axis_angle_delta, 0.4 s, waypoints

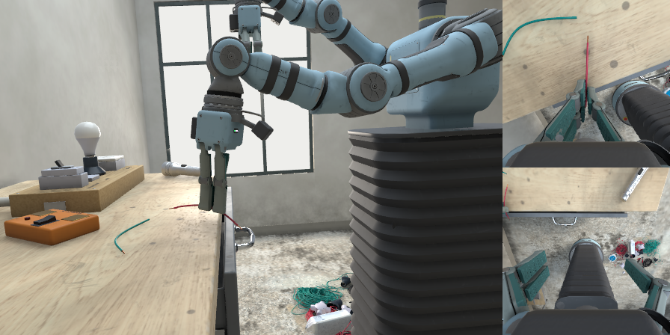R 481 1 1180, 0 0 -100, 0 -100 0, 120. L 576 326 934, 15 0 -99, -39 -92 -6, 2. Camera 546 919 1070, -6 -99 -14, -100 6 -5

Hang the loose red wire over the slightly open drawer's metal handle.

right position: 0.0 0.0 0.0; rotation: -0.17 -0.98 0.11 0.1
left position: -0.4 0.1 0.9; rotation: -0.32 -0.95 -0.01 5.0; gripper: 0.0
